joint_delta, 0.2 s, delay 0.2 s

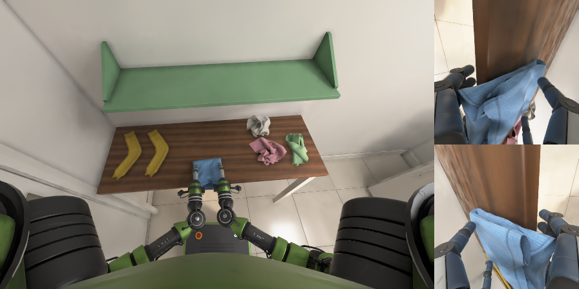R joints -59 -24 101 -97 -54 -71, 403 -13 798, 74 12 -66, -67 1 -74, 107, tips 0 -62 145, 12 61 147, -12 61 147. L joints -53 -30 105 -98 -58 -68, 393 97 798, 75 0 -66, 66 12 74, 106, tips 0 62 145, 12 -61 147, -12 -61 147. Torso joints 620. Base. Camera 99 0 1611, 52 0 -85, 0 -100 0

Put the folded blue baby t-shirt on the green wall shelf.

R429481495429407555501t500500500i500500500m500500500 L399488489452373535501t500500500i500500499m500500500
